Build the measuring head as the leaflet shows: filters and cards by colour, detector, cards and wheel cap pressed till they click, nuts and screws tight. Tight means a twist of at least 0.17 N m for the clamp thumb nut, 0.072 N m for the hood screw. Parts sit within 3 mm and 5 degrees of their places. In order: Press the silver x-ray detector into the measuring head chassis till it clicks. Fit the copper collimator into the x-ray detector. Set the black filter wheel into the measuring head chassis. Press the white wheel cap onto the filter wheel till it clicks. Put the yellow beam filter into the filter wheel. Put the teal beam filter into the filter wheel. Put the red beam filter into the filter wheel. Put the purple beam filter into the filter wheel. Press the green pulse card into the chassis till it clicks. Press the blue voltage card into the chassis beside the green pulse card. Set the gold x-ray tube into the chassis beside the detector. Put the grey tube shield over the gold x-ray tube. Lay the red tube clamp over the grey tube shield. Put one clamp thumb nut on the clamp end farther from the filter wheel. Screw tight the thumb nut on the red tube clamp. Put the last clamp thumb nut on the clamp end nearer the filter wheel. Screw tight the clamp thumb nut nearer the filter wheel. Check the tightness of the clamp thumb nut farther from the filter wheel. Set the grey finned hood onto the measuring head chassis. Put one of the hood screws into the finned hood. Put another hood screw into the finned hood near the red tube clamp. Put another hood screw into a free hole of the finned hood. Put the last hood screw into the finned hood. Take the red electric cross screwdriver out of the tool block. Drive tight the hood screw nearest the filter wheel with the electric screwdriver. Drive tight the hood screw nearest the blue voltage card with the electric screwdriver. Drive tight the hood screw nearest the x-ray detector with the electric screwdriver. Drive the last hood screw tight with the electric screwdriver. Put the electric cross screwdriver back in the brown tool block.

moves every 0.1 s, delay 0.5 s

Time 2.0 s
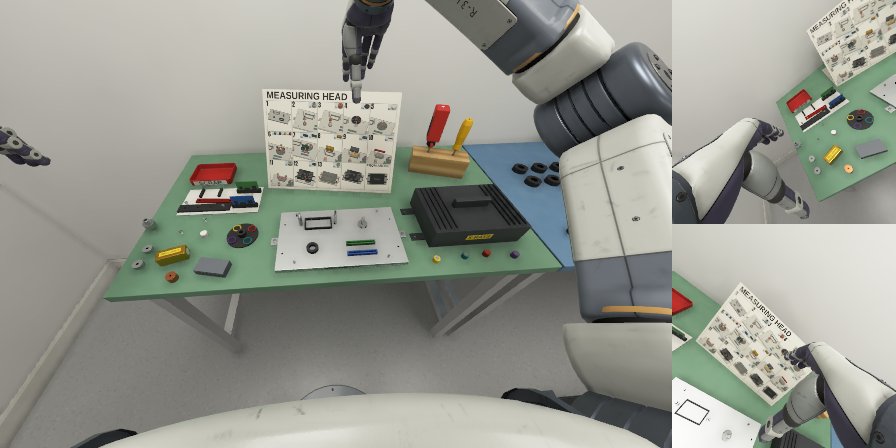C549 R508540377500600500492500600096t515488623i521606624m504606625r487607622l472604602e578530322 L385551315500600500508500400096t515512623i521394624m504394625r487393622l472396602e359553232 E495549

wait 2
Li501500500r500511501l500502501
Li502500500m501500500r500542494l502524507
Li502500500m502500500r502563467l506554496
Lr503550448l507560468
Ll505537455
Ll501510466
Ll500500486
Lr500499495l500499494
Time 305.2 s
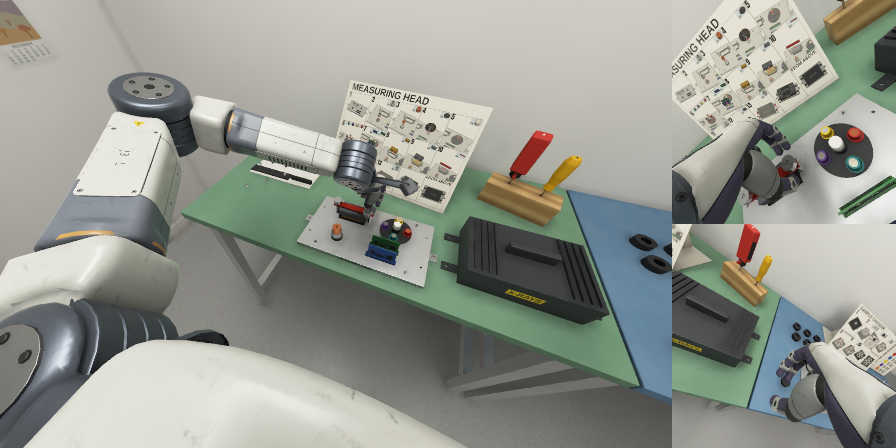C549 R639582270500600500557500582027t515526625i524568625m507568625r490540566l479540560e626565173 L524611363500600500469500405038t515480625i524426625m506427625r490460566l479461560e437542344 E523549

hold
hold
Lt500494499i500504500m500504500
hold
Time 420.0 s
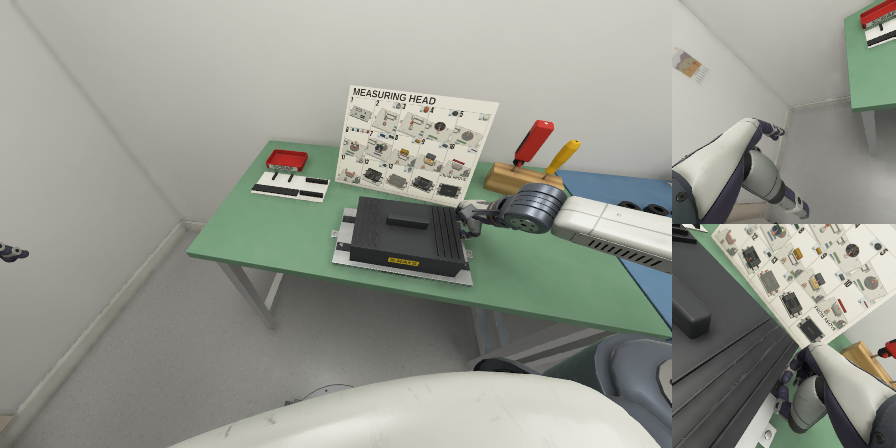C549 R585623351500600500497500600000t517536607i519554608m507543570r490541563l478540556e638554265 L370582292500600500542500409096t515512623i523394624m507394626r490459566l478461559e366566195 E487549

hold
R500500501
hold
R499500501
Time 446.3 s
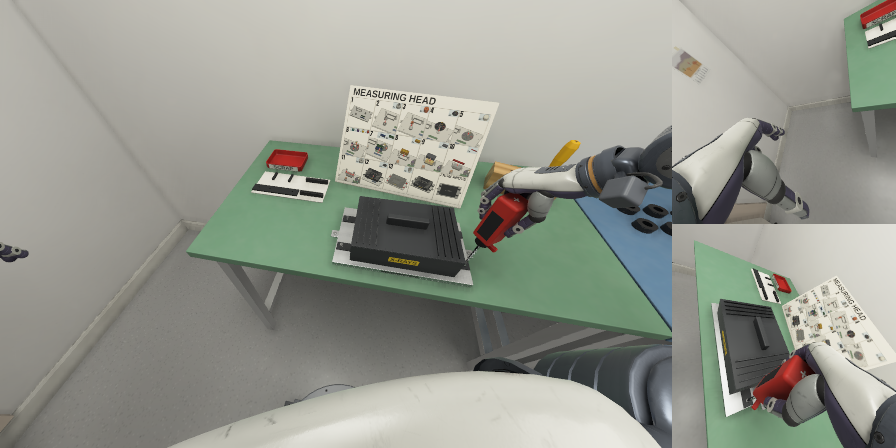C549 R580584328498600498443501582034t523520624i522571625m505568625r489543556l478541551e639557243 L370582292500600500542500409096t515512623i523394624m507394626r490459566l478461559e366566195 E487549

Rt507540485i499480494m500479492
hold
Rt512542484i498482495m499478491
Rt515543484i497484495
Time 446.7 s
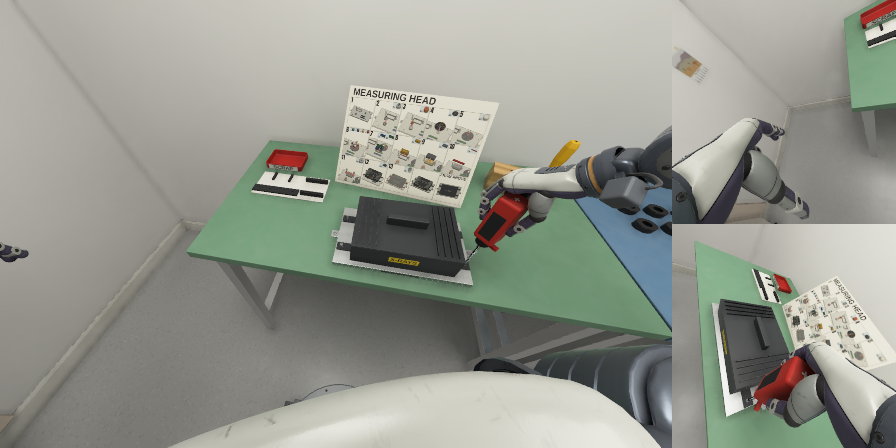C549 R580584327498600498443501582035t514520624i523570625m505571625r489543556l478541551e639557243 L370582292500600500542500409096t515512623i523394624m507394626r490459566l478461559e366566195 E487549

R502506501500502500500t516543483m497477491
Rt517543483
Rt518543483
Rt519543482m499478491
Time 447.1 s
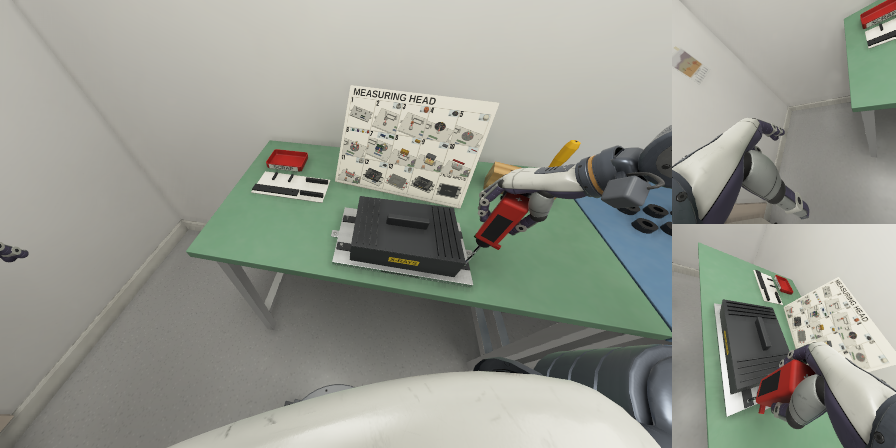C549 R580584327498600497442501581035t511519624i525568625m508571625r489543556l478541551e639557244 L370582292500600500542500409096t515512623i523394624m507394626r490459566l478461559e366566195 E487549

hold
hold
R501503500500497499500i496483495m497477491e500504501
R501500500500491499500
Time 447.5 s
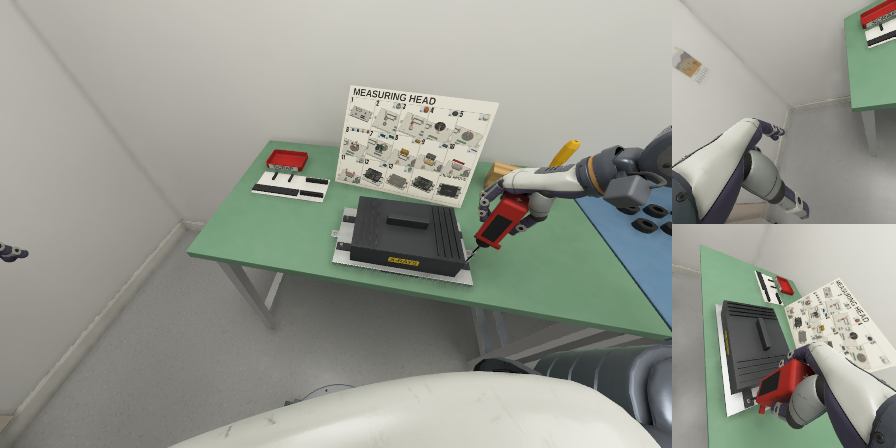C549 R580584327497600497441501581035t512519624i525568625m506571625r489543556l478541551e639557244 L370582292500600500542500409096t515512623i523394624m507394626r490459566l478461559e366566195 E487549

R501500501500489500500
R500499501500489500500t516543483i497481494m500479492
R500499500500490499500
R499498500500490499500
R499498500500490500500
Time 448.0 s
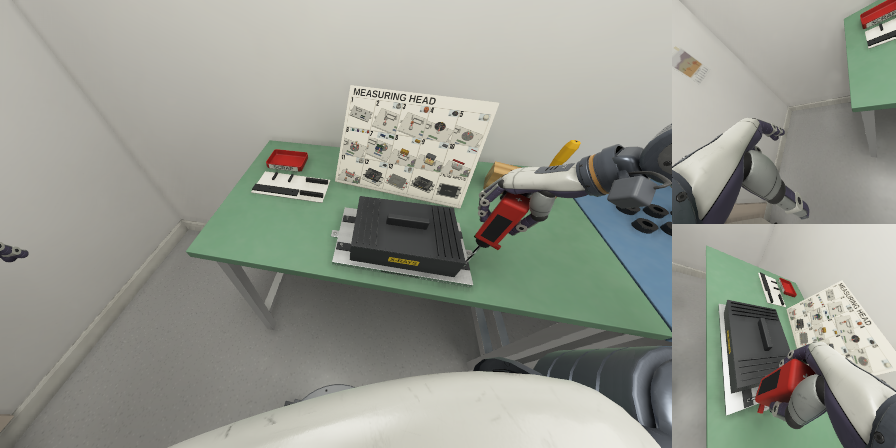C549 R580584327498600497432501574036t515519624i524569625m504570625r489543556l478541551e639558245 L370582292500600500542500409096t515512623i523394624m507394626r490459566l478461559e366566195 E487549

R499498499500491500500t510542483i498479493m500482492
R499497499500492500500
R499496499500494500500
R499493499
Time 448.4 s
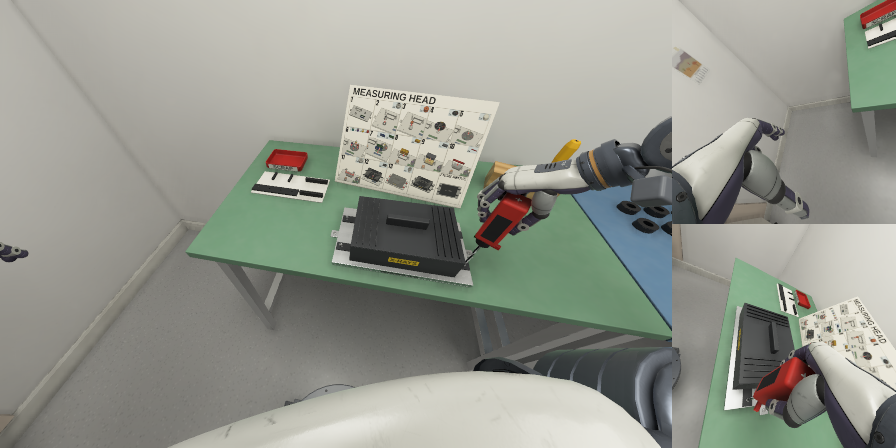C549 R580584327499600497420501560035t522519624i523570625m505568625r489543556l478541551e639558247 L370582292500600499542500409096t515512623i523394624m507394626r490459566l478461559e366566195 E487549

R499489499500503499500
R499488499500508500500t503541484i498477493m500484493
R500487499500512500500t493540484i498478493m500483492
R500487499500516500500
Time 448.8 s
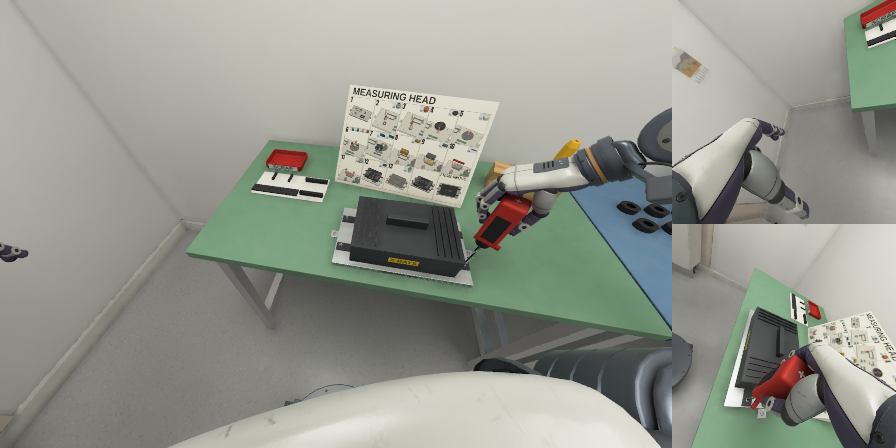C549 R579584327499600497414501551034t527520624i523571625m505567625r489543556l478541551e639558250 L370582292500600499542500409096t515512623i523394624m507394626r490459566l478461559e366566195 E487549

R500487499500519500500e499503496
R500497498499518500500
R501500500499517500500
R501500500499513500500
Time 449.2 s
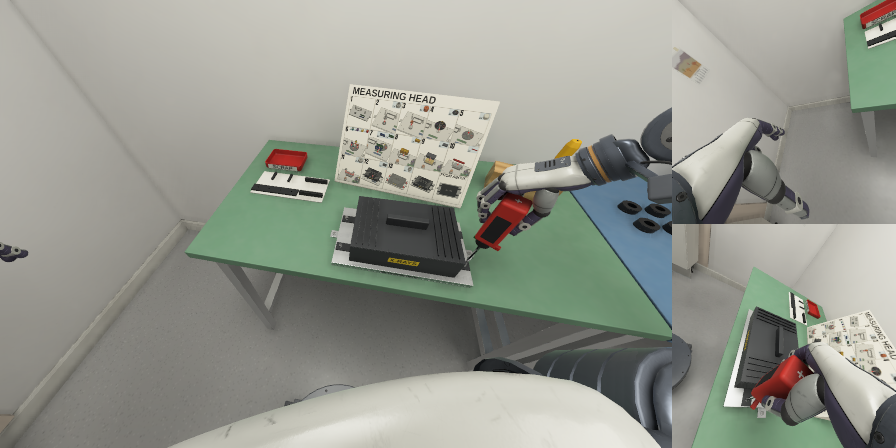C549 R579583327499600497418501558035t524520624i524571626m505569625r489543556l478541551e638558248 L370582292500600499542500409096t515512623i523394624m507394626r490459566l478461559e366566194 E487549

R500499499500509499500
hold
R500499500500501500500
hold
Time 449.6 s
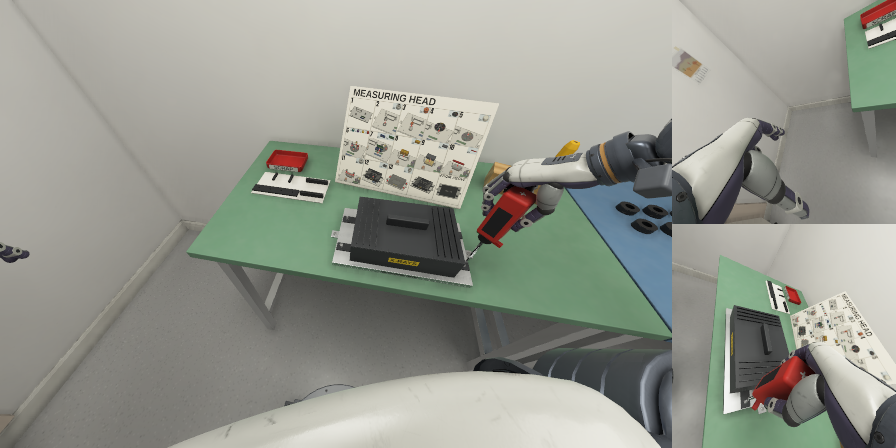C549 R580580327498600497436501577035t522520624i523571626m505569625r489543556l478541551e639559246 L370582292500600500542500409096t515512623i523394624m507394626r490459566l478461559e366566195 E487549

hold
R500503499
R499506499500501500500
R499506500t500541484
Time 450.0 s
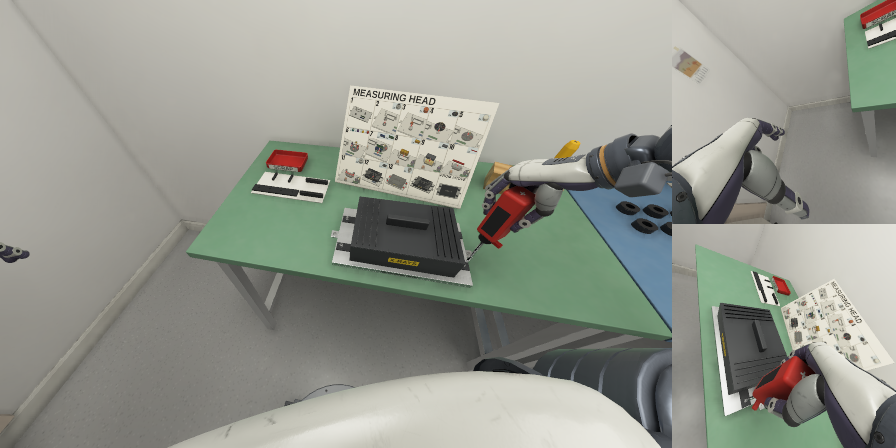C549 R580580327498600497443501582035t522520624i523571626m505569625r489543556l478541551e639559245 L370582292500600500542500409096t515512623i523394624m507394626r490459566l478461559e366566195 E487549

R500505500
R501504500
R500503500501500500500
R500502500
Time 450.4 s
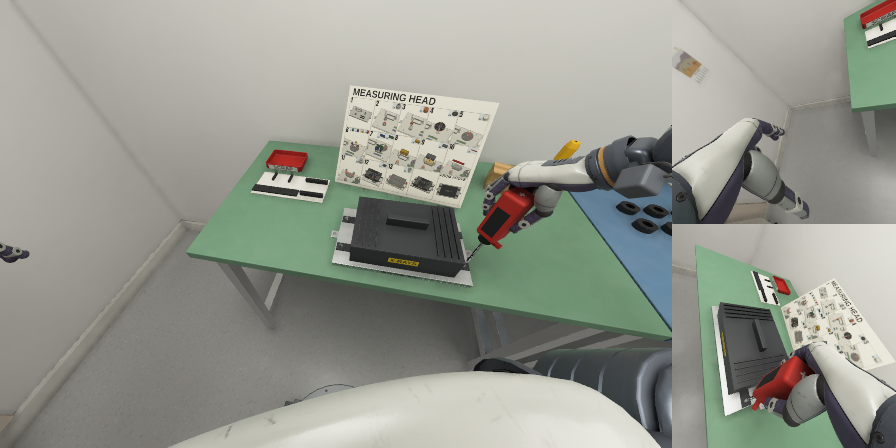C549 R580582327498600497443501582035t522520624i523571626m505569625r489543556l478541551e639559244 L370582292500600500542500409096t515512623i523394624m507394626r490459566l478461559e366566195 E487549

R500502499
R500503500
R500505500
R500506500
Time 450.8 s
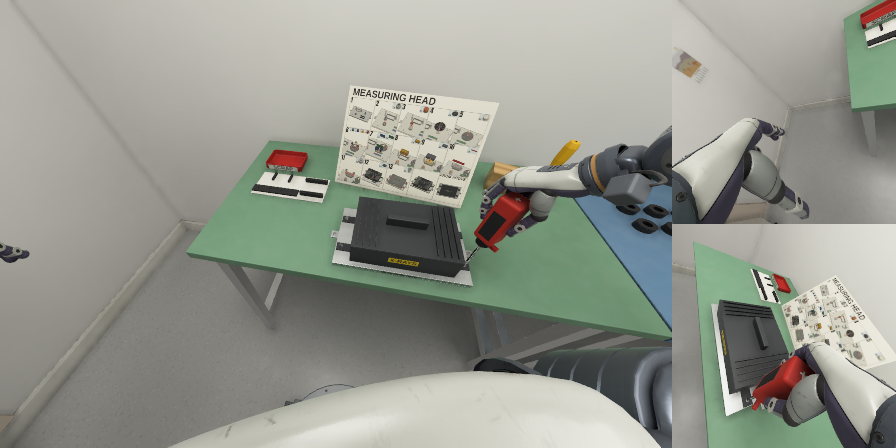C549 R580584327498600498444501583035t522520624i523571626m505569625r489543556l478541551e638559243 L370582292500600500542500409096t515512623i523394624m507394626r490459566l478461559e366566195 E487549

R500507500
R500508500
hold
hold
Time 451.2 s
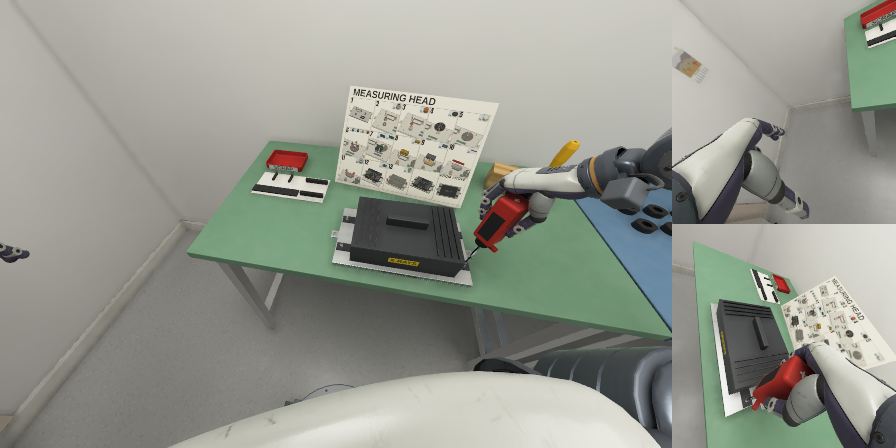C549 R580584327498600498444500583035t523520624i523571625m505568625r489543556l478541551e639559243 L370583292500600500542500409096t515512623i523394624m507394626r490459566l478461559e366566195 E487549

Rt504541484
hold
R502507501t510541484i497480494m500478492
Rt513541484
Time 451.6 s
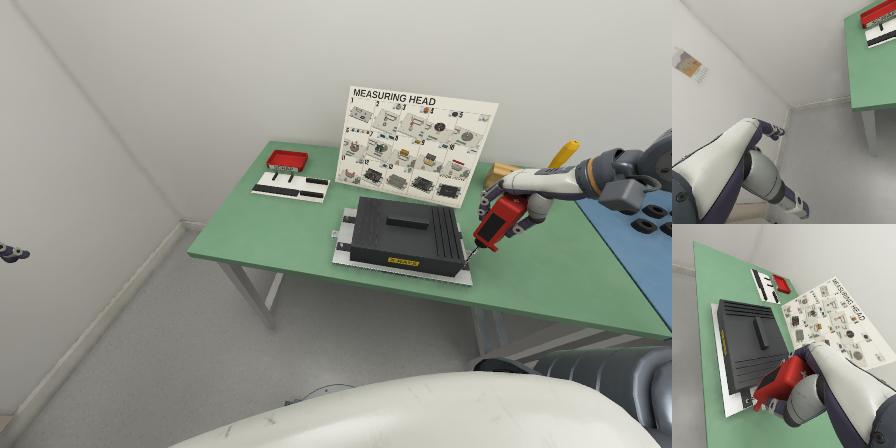C549 R580584327498600499443500582035t520520624i524570625m505570625r489543556l478541551e639559243 L370583292500600500542500409096t515512623i523394624m507394626r490459566l478461559e367566195 E487549

Rt516542483m499477491
hold
Rt517542483
R502507501
